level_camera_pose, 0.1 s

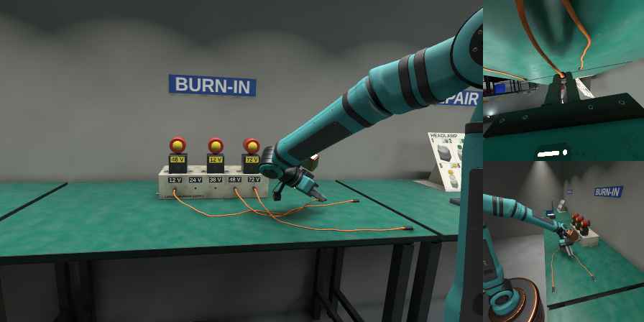R 279 277 833, 78 57 25, -31 0 95, 11. Camera 1132, 1 19 98, 100 -3 0
R570569458578557525469500595011

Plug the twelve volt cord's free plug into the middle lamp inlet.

R553564459569557544447500584000
